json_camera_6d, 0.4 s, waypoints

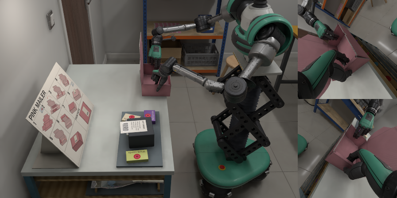R 46 -190 1730, -9 83 55, -4 55 -84, 3, tips 16 41 122, 23 59 124, 7 59 123, -11 43 56, -22 42 51. L 47 -59 1534, -33 80 49, 1 53 -85, 14, tips 16 -35 123, 24 -64 125, 6 -63 125, -10 -43 57, -22 -41 52. Base. Camera 901, 0 -81 -58
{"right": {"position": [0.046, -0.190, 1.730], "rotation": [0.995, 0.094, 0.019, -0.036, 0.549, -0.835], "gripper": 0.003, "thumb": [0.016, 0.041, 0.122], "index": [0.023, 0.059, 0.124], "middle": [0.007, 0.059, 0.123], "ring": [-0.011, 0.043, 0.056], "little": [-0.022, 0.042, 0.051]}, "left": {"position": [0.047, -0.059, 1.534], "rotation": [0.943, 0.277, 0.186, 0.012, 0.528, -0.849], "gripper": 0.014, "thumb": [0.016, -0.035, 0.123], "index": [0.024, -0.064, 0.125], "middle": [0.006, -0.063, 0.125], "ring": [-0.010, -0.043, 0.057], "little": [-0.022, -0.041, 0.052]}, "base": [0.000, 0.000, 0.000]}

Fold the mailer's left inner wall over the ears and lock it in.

{"right": {"position": [0.046, -0.183, 1.739], "rotation": [0.996, 0.087, 0.012, -0.038, 0.558, -0.829], "gripper": 0.000, "thumb": [0.019, 0.067, 0.109], "index": [0.021, 0.046, 0.119], "middle": [0.006, 0.047, 0.118], "ring": [-0.011, 0.043, 0.056], "little": [-0.022, 0.042, 0.051]}, "left": {"position": [0.045, -0.058, 1.534], "rotation": [0.951, 0.268, 0.156, 0.018, 0.457, -0.889], "gripper": 0.000, "thumb": [0.020, -0.066, 0.108], "index": [0.021, -0.045, 0.118], "middle": [0.005, -0.046, 0.117], "ring": [-0.010, -0.043, 0.057], "little": [-0.022, -0.042, 0.051]}, "base": [0.000, 0.000, 0.000]}
